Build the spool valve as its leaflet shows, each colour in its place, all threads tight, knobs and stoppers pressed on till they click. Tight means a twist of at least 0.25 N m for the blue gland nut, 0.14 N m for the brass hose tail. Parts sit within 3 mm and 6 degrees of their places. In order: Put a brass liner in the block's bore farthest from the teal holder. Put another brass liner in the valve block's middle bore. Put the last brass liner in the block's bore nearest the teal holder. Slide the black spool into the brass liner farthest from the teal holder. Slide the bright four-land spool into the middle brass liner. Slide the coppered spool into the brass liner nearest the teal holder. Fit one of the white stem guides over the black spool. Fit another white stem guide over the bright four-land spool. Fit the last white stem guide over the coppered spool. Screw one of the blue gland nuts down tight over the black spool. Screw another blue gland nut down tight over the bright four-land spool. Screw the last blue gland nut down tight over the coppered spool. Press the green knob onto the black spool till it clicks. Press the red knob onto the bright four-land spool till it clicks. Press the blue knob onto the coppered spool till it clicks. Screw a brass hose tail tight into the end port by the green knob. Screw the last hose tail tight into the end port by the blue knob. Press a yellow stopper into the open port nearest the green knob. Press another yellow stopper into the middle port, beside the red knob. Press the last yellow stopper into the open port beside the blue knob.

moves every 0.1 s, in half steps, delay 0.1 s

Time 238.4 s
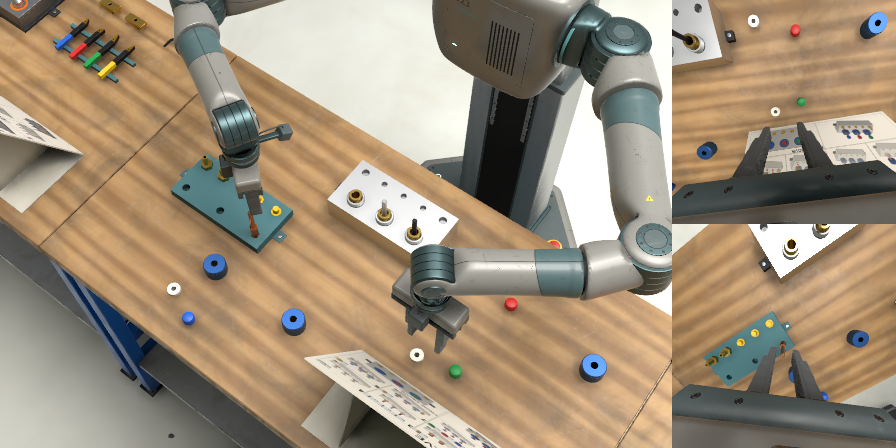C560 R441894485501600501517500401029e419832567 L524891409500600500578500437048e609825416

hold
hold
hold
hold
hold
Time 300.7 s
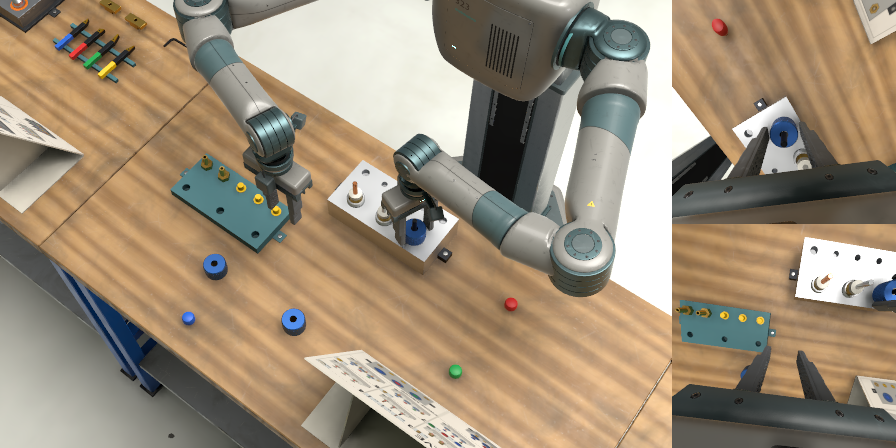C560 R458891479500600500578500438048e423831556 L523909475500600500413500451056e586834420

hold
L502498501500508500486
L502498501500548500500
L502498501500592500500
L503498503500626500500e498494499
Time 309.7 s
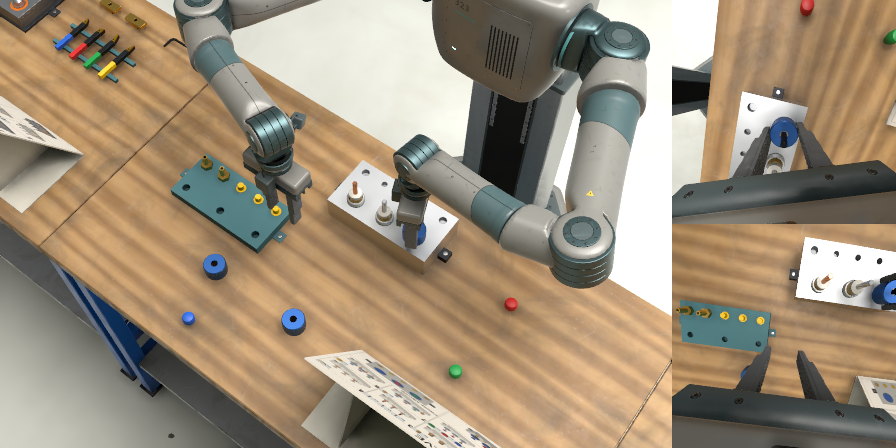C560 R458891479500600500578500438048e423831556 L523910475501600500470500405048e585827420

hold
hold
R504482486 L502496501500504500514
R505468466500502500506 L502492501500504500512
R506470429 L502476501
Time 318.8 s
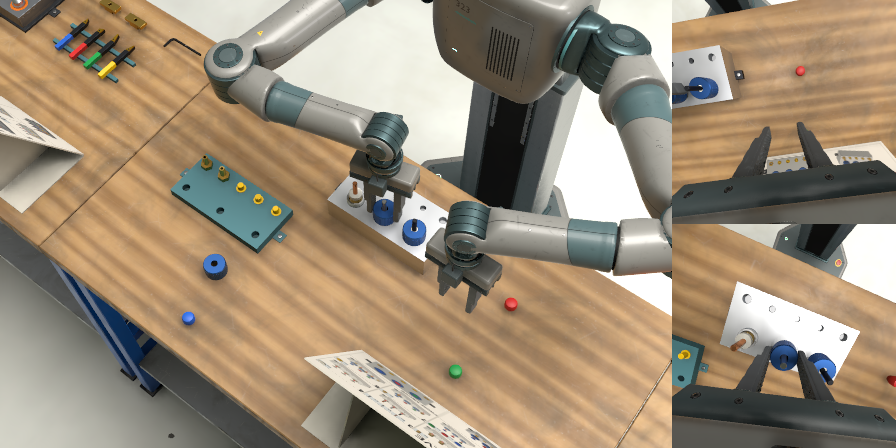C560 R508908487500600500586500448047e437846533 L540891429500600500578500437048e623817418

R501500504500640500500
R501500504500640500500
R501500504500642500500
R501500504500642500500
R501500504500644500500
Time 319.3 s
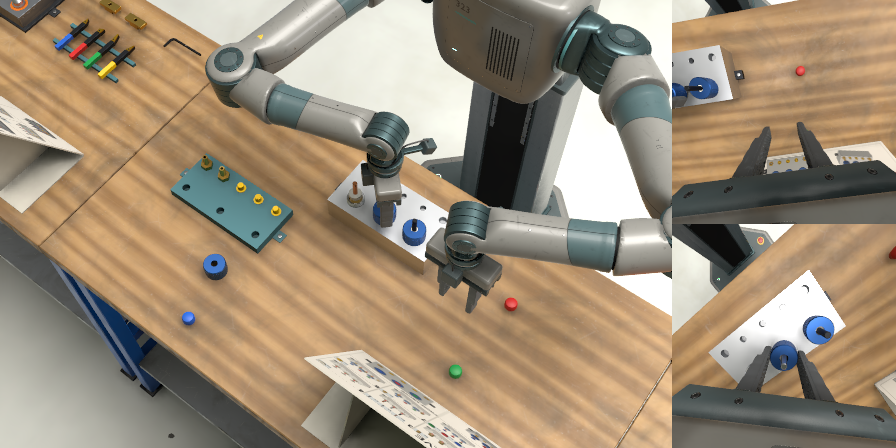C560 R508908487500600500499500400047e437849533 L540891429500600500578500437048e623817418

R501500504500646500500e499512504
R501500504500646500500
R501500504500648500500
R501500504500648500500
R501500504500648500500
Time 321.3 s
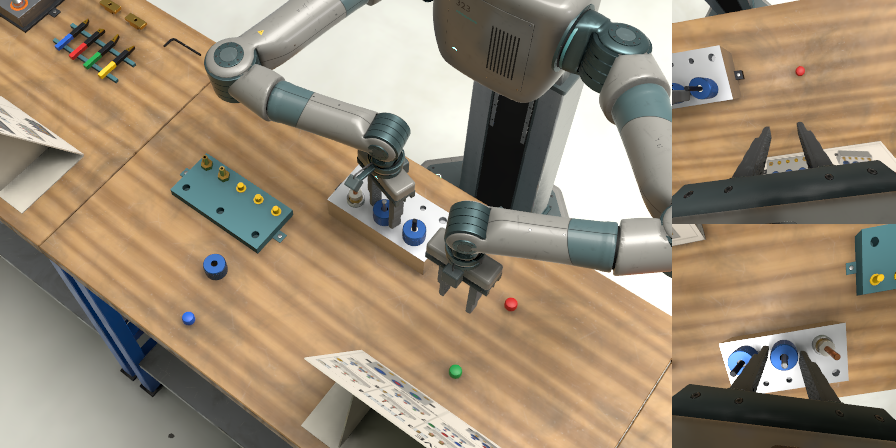C560 R508908487499600500436500577056e437844533 L540891429500600500578500437048e623816417

R499498502500354500500
R499498502500354500500
R499498502500356500500
R499498502501356498500e500486500
R499498504500356500500
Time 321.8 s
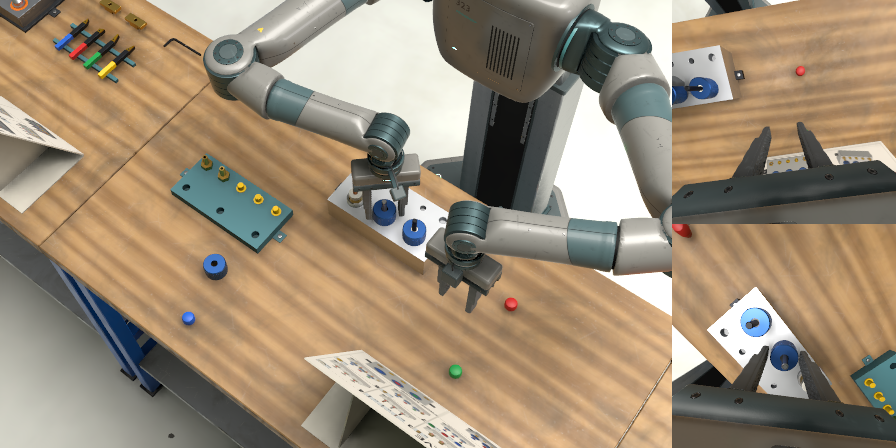C560 R508908487499600500402499481056e437842533 L540891429500600500578500437048e623816417

R499498504500354500500
R501498504500354500500
R501498502500354500500
R499498502500354500500
R499498502500354500500
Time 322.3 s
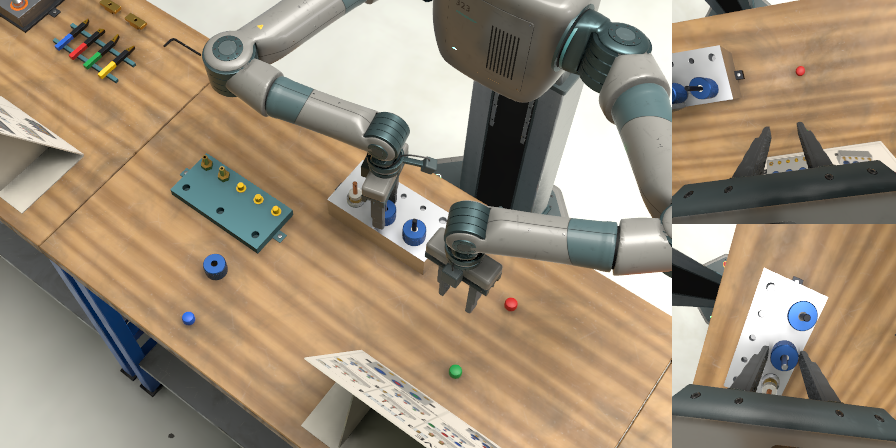C560 R508908487499600500469500405056e437839533 L540891429500600500578500437048e623816417

R499498504502356501500
R499498504502356501500e501486498
R501498502502356501500
R501498502500354500500
R501498502500354500500
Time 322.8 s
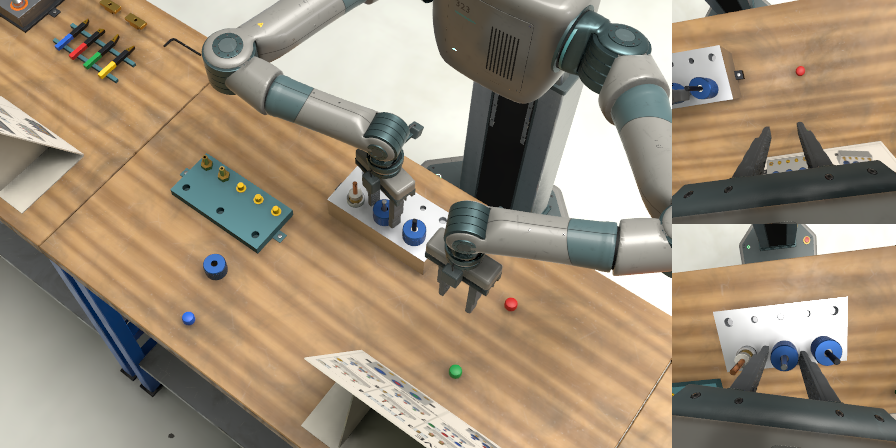C560 R508908487499600500568500427056e437837532 L540891429500600500578500437048e623817418

R499498504500354500500
R499498504500356500500e497492503
R499498502500356500500
R499498502500354500500
R499500502500376500500 L501500504
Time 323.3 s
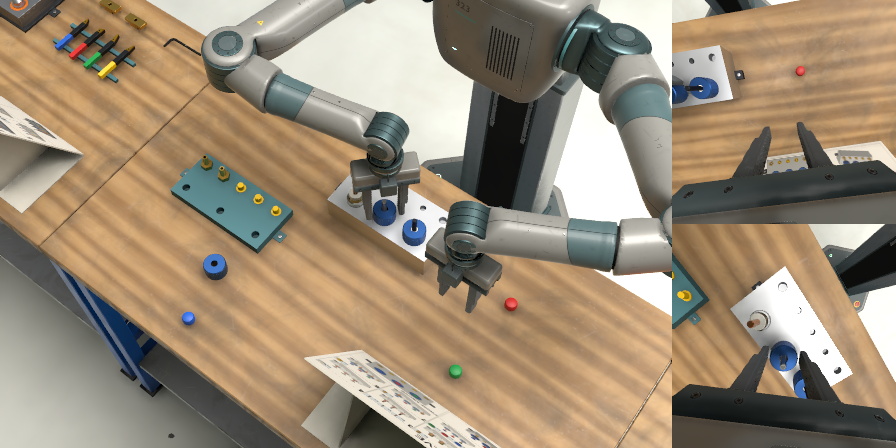C560 R508908487500600500597500525056e437836533 L540891429500600500578500437048e623816417

R499500502500458500500
R499498502500548500486
R501498502500612500500
R501498504500638500500e500504500
R501498504500644500500
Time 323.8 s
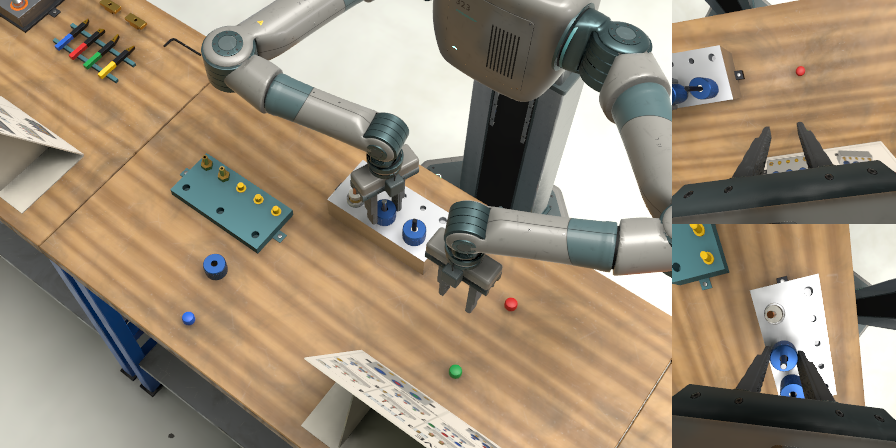C560 R508908487500600500591500542047e437836533 L540891429500600500578500437048e623816417

R501498504500646500494
R501498504500646500500
R501498504500646500500
R501498504500644500500
R499498504500644500500
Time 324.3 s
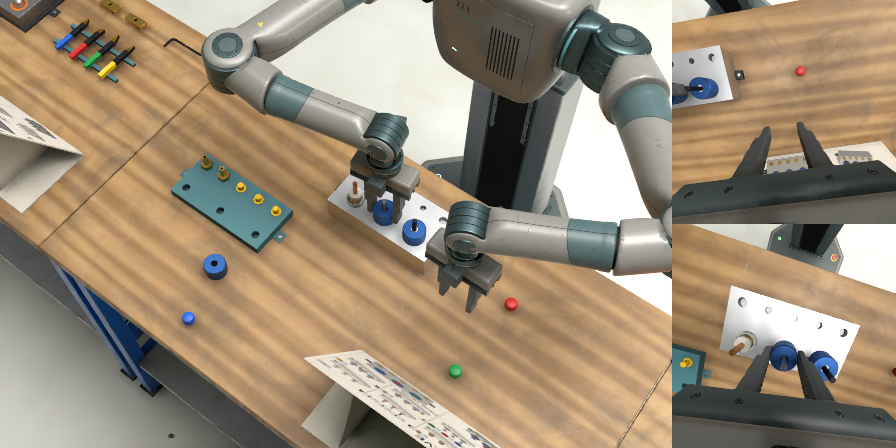C560 R508908487500600500581500441047e437837533 L540891429500600500578500437048e623816417

R499498504500646500500e499508502
R499498504500646500500
R499498504500646500500
R499498504500646500500
R499498504500646500500e502506499
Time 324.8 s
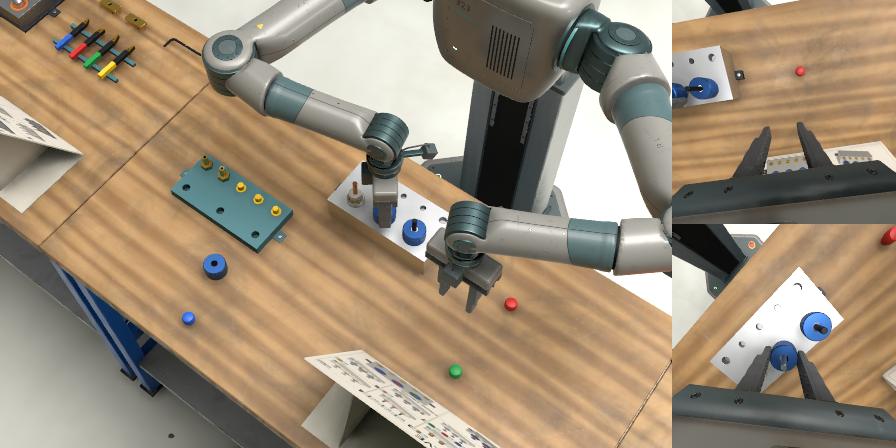C560 R508908487500600500488500401047e437839533 L540891429500600500578500437048e623816417

R501498504500646500500
R501498504500646500500
R501498504500644500500
R501498504500644500500
R501498504500646500500
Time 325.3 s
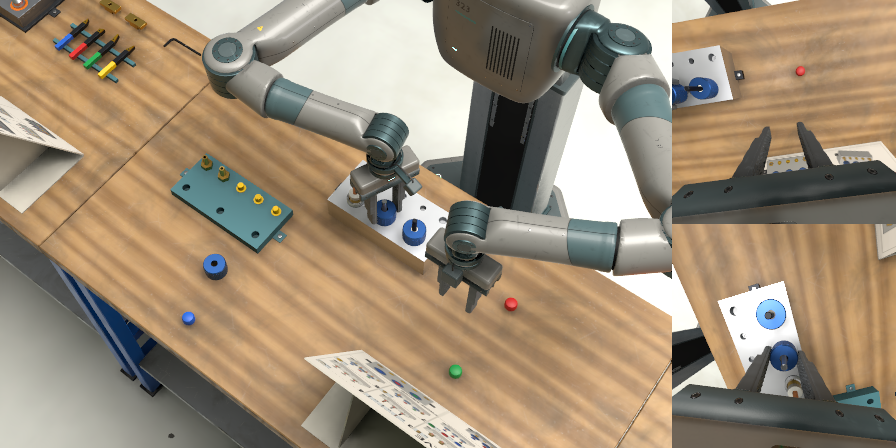C560 R508908487500600500407500463047e437841533 L540891429500600500578500437048e623816417

R501498504500646500500
R501498504500646500500e502506499
R501498504500644500500
R501498504500644500500
R501498504500646500500
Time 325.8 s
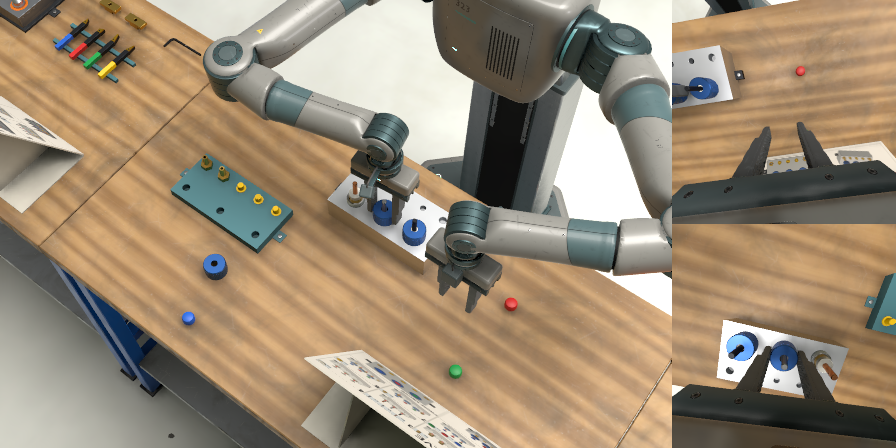C560 R508909487500600500423500564047e437843533 L540891429500600500578500437048e623816417

R501498504500646500500
R501498504500642500500
R501498504500606500500
R501498504500562500500
hold
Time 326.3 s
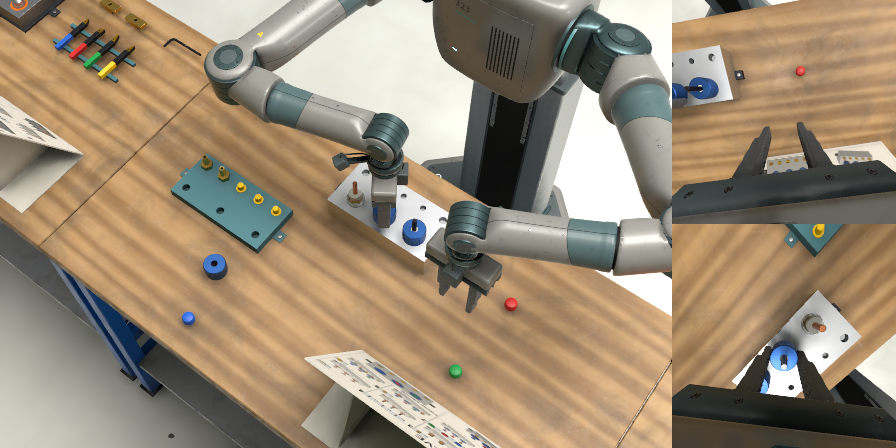C560 R508909487500600500513500599047e437846533 L540891429500600500578500437048e623816417

hold
hold
hold
R501498504500452500514
R501498504500404500509
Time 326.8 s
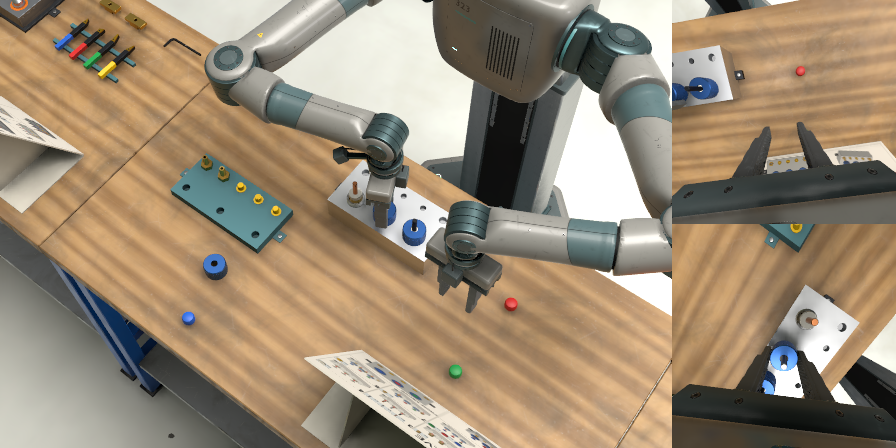C560 R508909487500600500524500597047e437847533 L540891429500600500578500437048e623816417

R501498502500368500500e498484499
R499498502500358500500
R499498502500356500500
R499498502500354500500
R499498502500354500500
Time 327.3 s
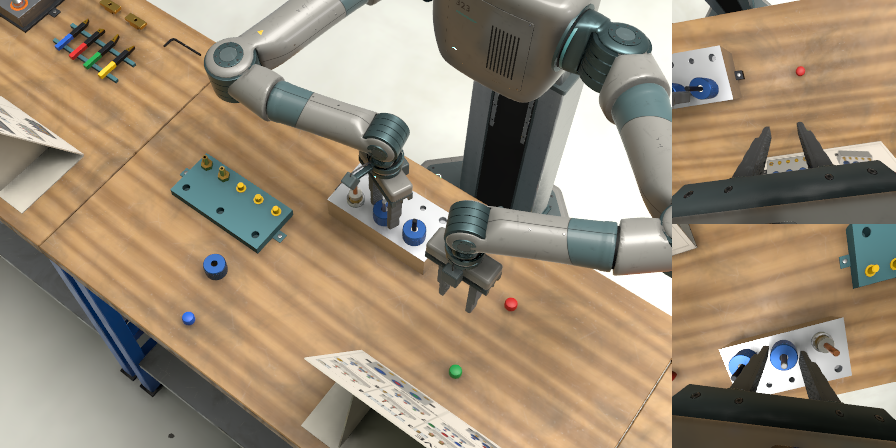C560 R508909487500600500443500582056e437844533 L540891429500600500578500437048e623816417

R499498502500354500500
R499498502500354500500
R499498502500354500500e495486503
R501498502500356500500
R499498504500356500500
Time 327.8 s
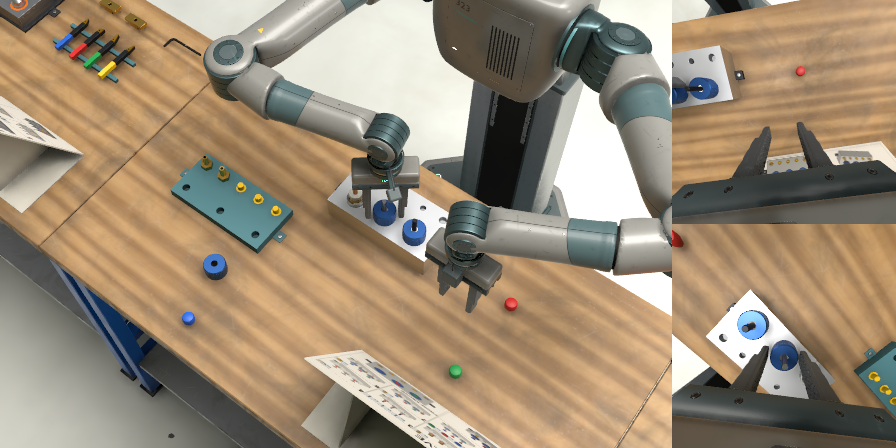C560 R508909487499600500401499489056e437842533 L540891429500600500578500437048e623816417

R501498504501356498500
R499498504501354498500
R499498502500354500500
R499498502500354500500
R501500502500354500500e503488497
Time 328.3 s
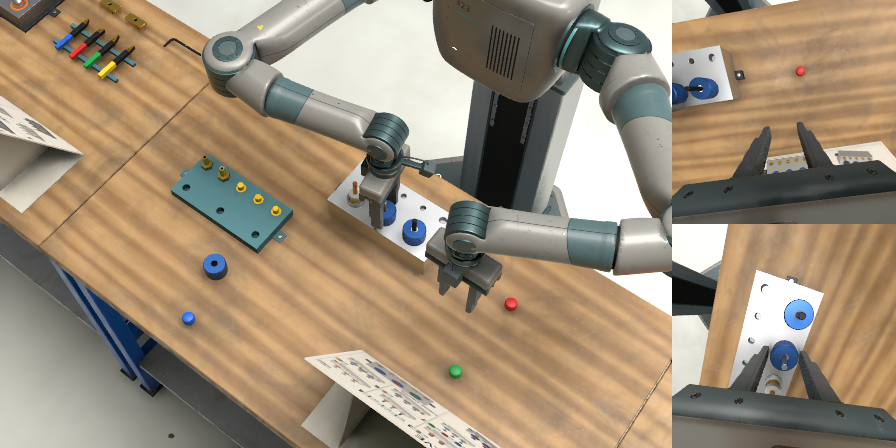C560 R508908487500600500461500408056e437840533 L540891429500600500578500437048e623816417

R501498502500356500500
R499498504500356500500
R499498504500356500500
R499498504500354500500
R499498502500354500500
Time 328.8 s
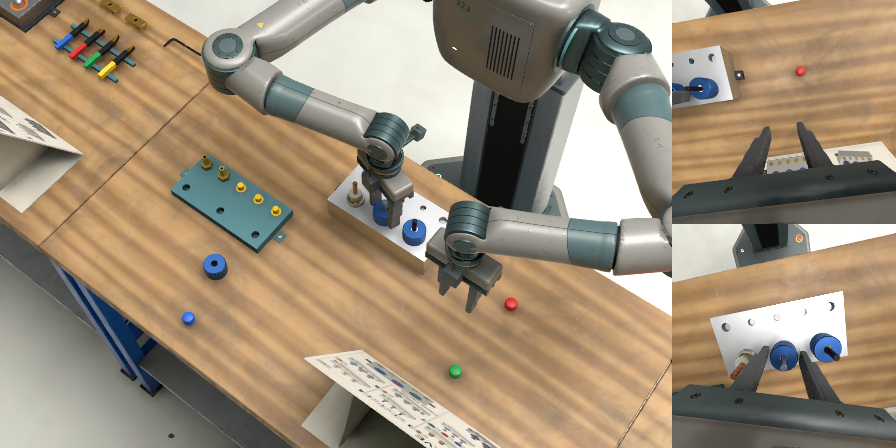C560 R508908487500600500562500421056e437838533 L540891429500600500578500437048e623816417

R499498502500354500500
R499500502500356500500e500492500
R501500504500356500500
R501498504499354502500
R501498502499358502500
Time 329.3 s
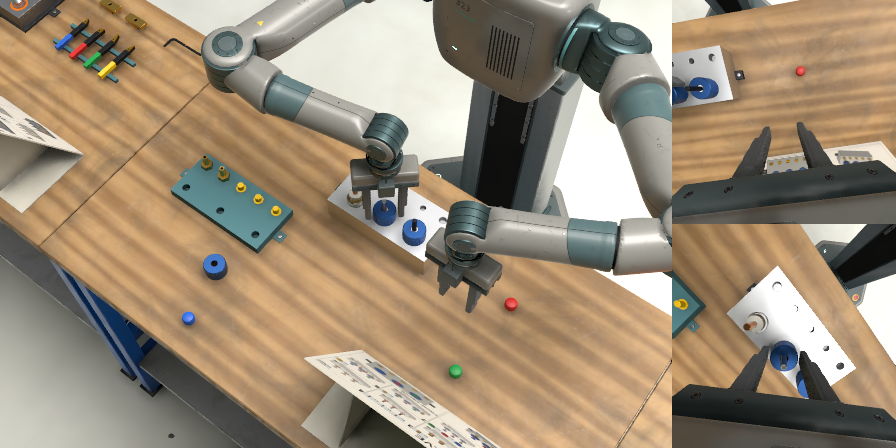C560 R508909487500600500599500516056e437836533 L540891429500600500578500437048e623816417

R499498502500422500500
R499498502500514500486
R499498502500592500500e500504500
R499498502500630500500
R501498504500642500500
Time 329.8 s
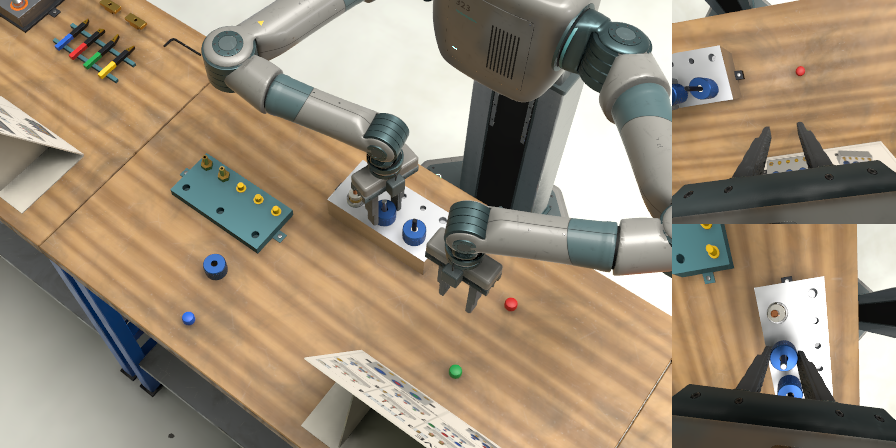C560 R508909487500600500587500549047e437836532 L540891429500600500578500437048e623816417

R501498504500646500500
R501498504500646500494
R501498504500646500500e502506499
R501498504499646502500
R501498504499646502500
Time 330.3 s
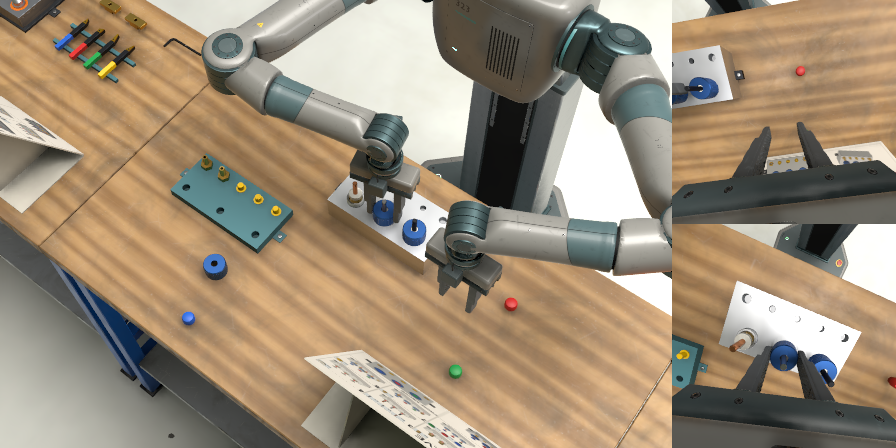C560 R508909487500600500586500448047e437838533 L540891429500600500578500437048e623816417

R501498504500646500500
R501498504500646500500
R501498504500646500500
R501498504500644500500
R501498504500644500500
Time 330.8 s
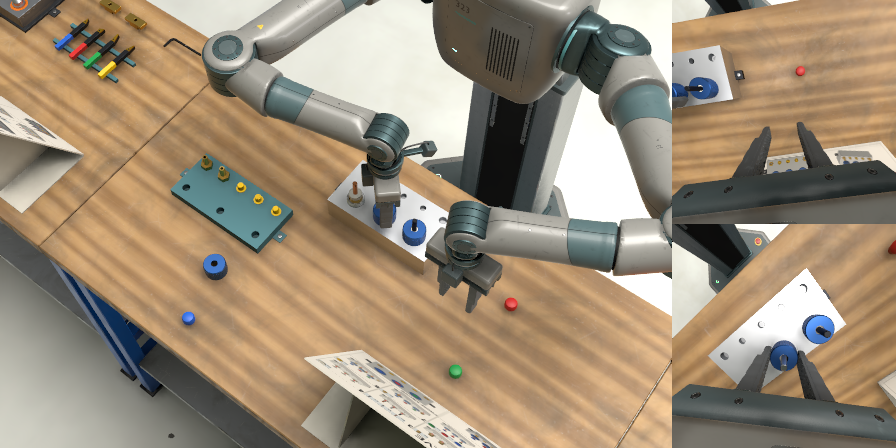C560 R508909487500600500496500400047e437839533 L540891429500600500578500437048e624817418

R501498504500644500500e497506503
R501498504500646500500
R501498504500646500500
R501498504500646500500
R501498504500646500500
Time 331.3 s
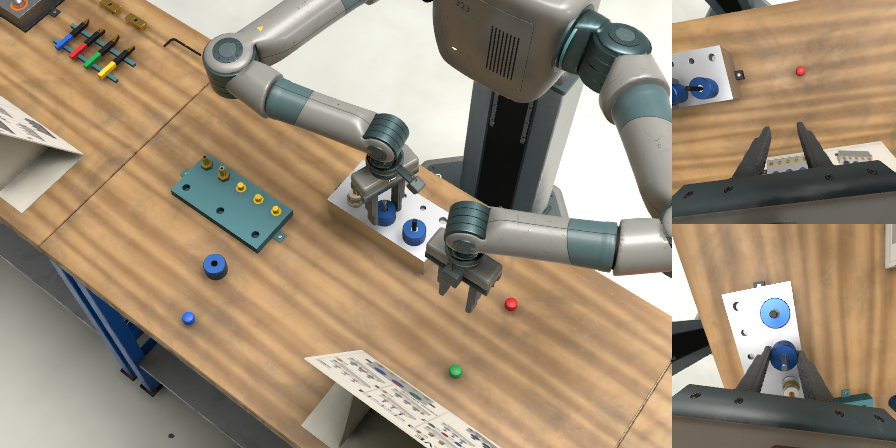C560 R508909487500600500411500455047e437841533 L540891429500600500578500437048e623816417

R501498504500646500500
R501498504500646500500
R501498504500646500500e499510502
R501498504500646500500
R501498504500644500500
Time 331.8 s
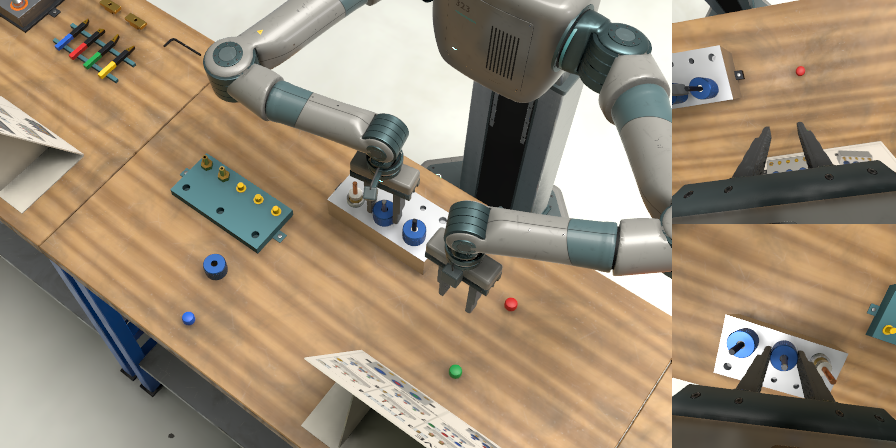C560 R508909487500600500418500557047e437844533 L540891429500600500578500437048e623816417

R501498504500644500500
R501498504500646500500
R501498504500602500500
R501498504500514500500
R501498504500428500514e501488498
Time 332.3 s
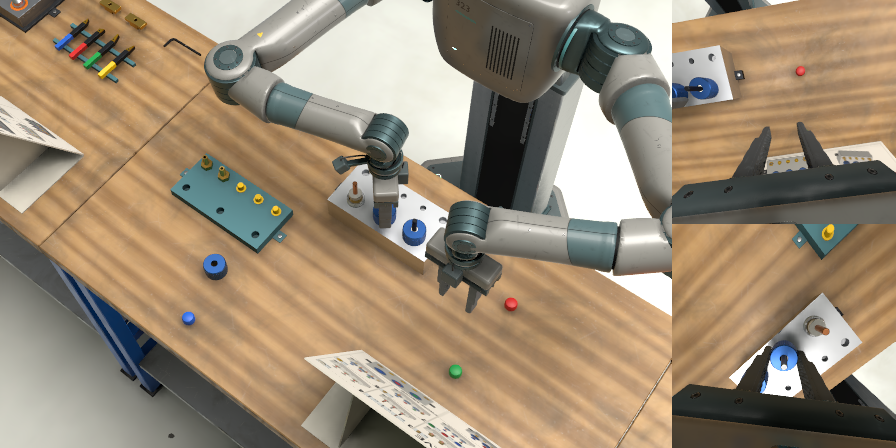C560 R508909487500600500505500600047e437847533 L540891429500600500578500437048e623816417

R501498504500378500509
R501498504500358500500
R499498502500354500500
R499498502500354500500
R499498502500356500500
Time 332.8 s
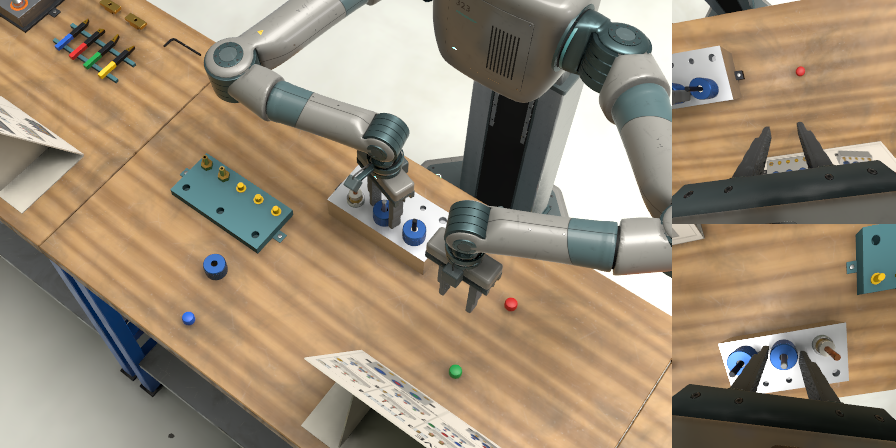C560 R508909487500600500436500577056e437844533 L540891429500600500578500437048e623816417

R499498502500356500500e501486498
R499498502500354500500
R499498502500354500500
R499498502500354500500
R499498504500356500500
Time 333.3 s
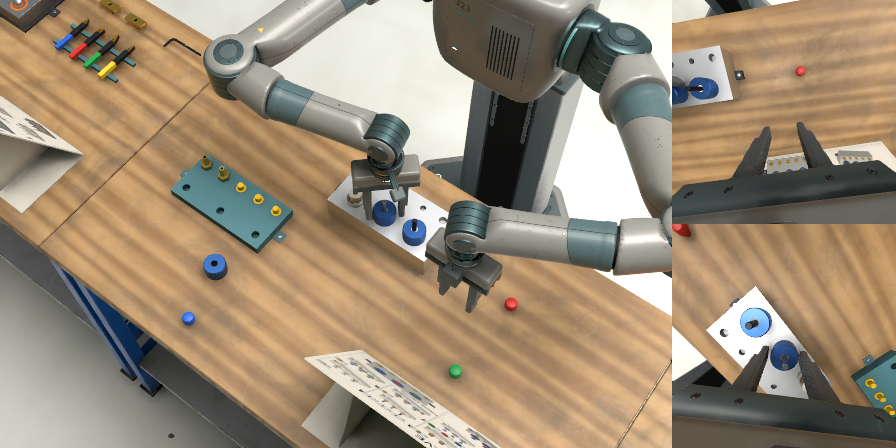C560 R508909487499600500402500481056e437842532 L540891429500600500578500437048e623816417

R499498504501356498500
R499500504501354498500e495488505
R501500502501354498500
R501498502500354500500
R501498502500356500500
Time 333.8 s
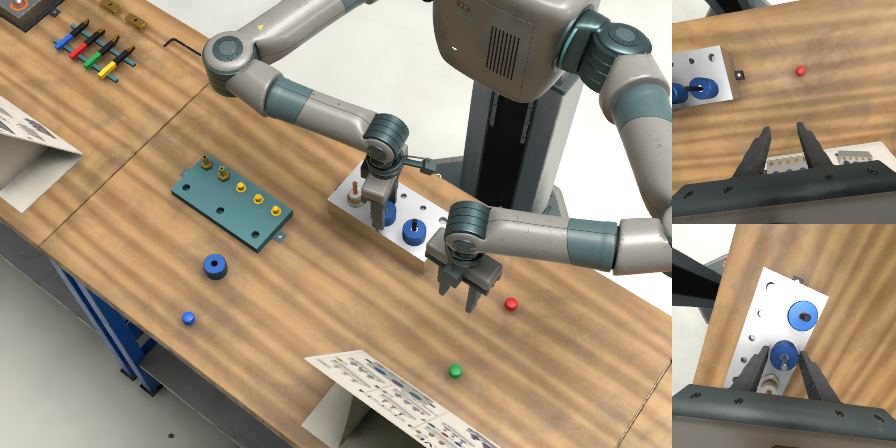C560 R508909487500600500469500405056e437839533 L540891429500600500578500437048e623816417

R499498502500356500500
R499498504500354500500
R499498504500354500500e500488500
R499498504500354500500
R499498502500356500500
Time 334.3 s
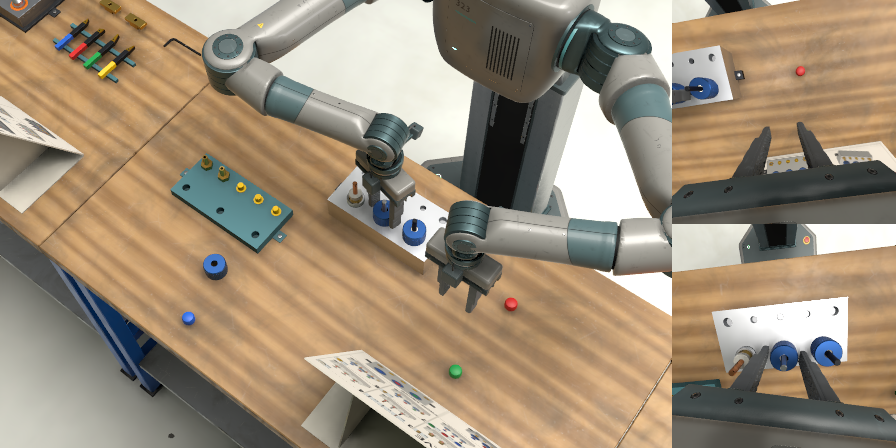C560 R508909487500600500569500427056e437838533 L540891429500600500578500437048e623816417

R501498502500356500500
R499498502500356500500
R499498502500354500500
R499498502500354500500
R499498502500366500500e501488498
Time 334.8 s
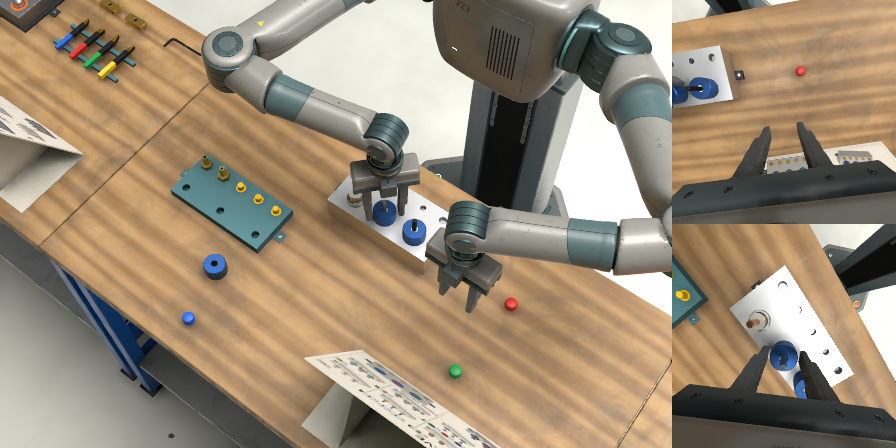C560 R508909487500600500597500525056e437836533 L540891429500600500578500437048e623816417

R501498502500406500500
hold
R501498504
hold
hold
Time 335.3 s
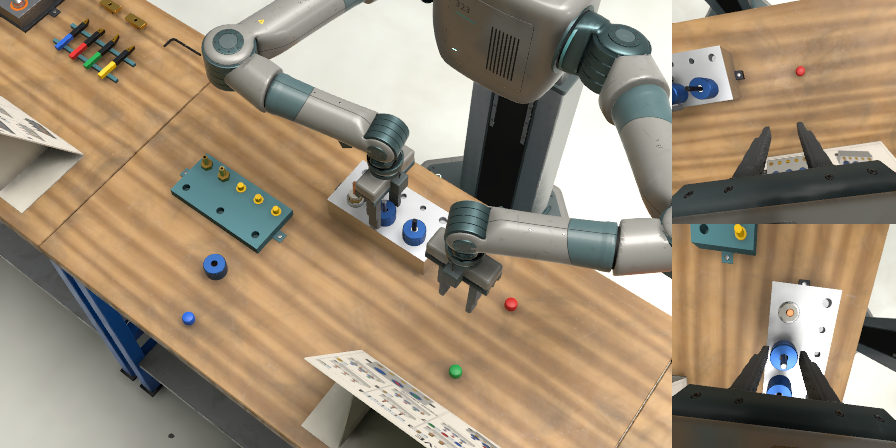C560 R508909487500600500564500577056e437834532 L540891429500600500578500437048e623817418

R499500504500508500486
R499500502500548500500
R499498502500592500500
R501498504500626500500
R501498504500640500500
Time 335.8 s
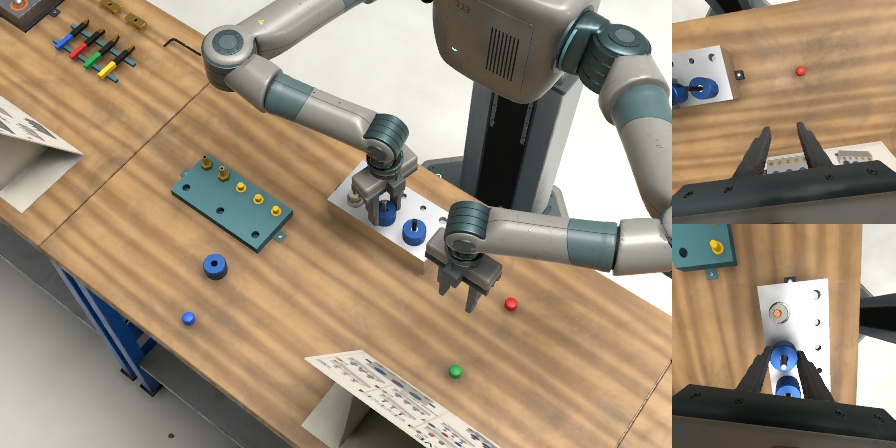C560 R508909487500600500585500553046e437835532 L540891429500600500578500437048e623817418

R501498504500644500495
R501498504499646502500
R501498504499646502500
R501498504500646500500
R501498504500646500500
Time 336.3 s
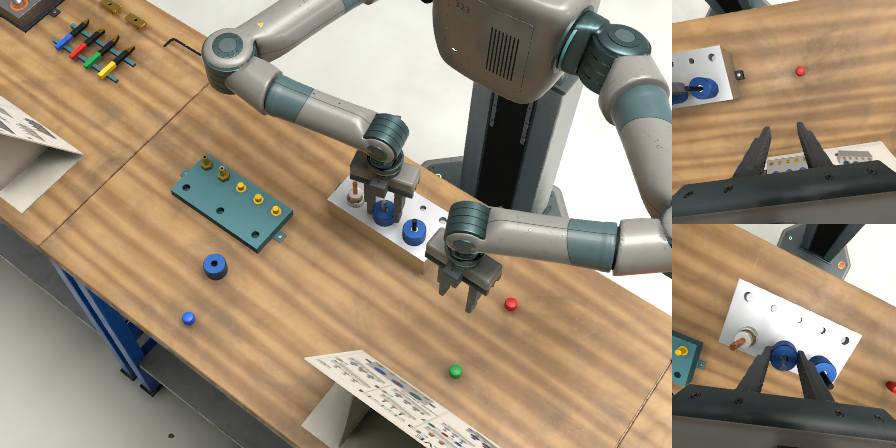C560 R508909487500600500588500452046e437837533 L540891429500600500578500437048e623817418

R499498504500646500500e499508502
R499498504500644500500
R499498504500644500500
R499498504500646500500
R499498504500646500500e499510502
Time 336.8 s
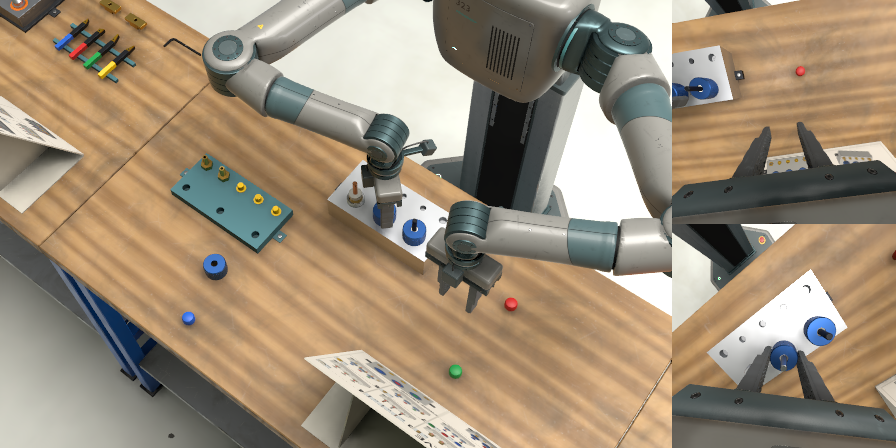C560 R508909487500600500501500400046e437839533 L540891429500600500578500437048e623816417

R501498504500646500500
R501498504500646500500
R501498504500646500500
R501498504500646500500e502508499
R501498504500644500500
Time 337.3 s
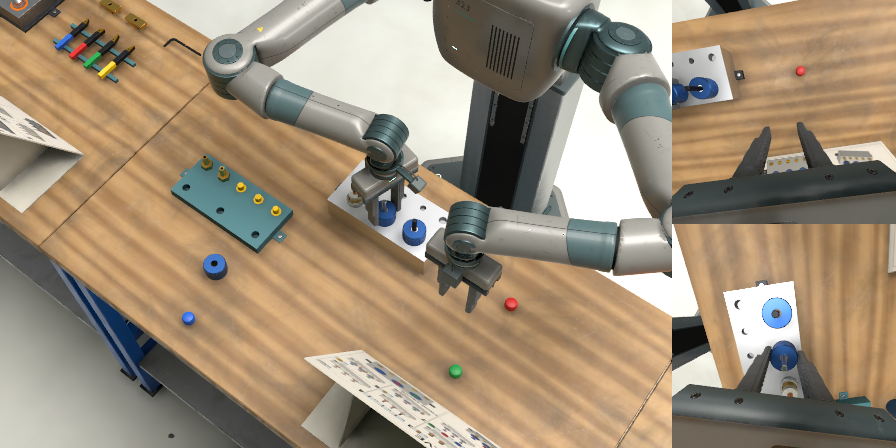C560 R508909487500600500412500452046e437841533 L540891429500600500578500437048e623816417

R501498504499644502500
R501498504499644502500
R501498504499646502500
R501498504500646500500
R501498504500646500500
